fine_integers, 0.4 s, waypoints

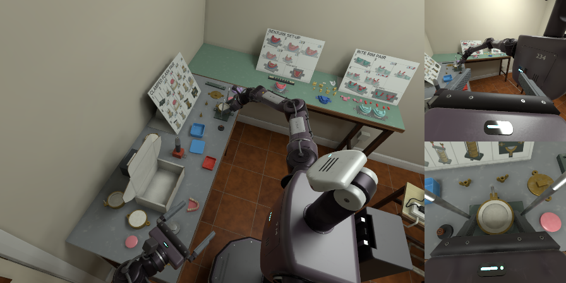R 455 -770 43, 67 -1 -74, -2 -100 0, 80. L 364 76 389, -46 -89 -7, -89 46 -2, 110. Base. Camera 305 298 1039, 12 -61 -78, -95 -29 8
45495,-77006,4323,29253,-232,11221,7982,36361,7635,38923,8791,-14673,8407,11000,0,0,0

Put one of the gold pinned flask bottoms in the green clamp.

45432,-77098,3937,29242,-232,11254,6978,36332,7651,38929,8779,-14675,8423,11000,-1,3,0
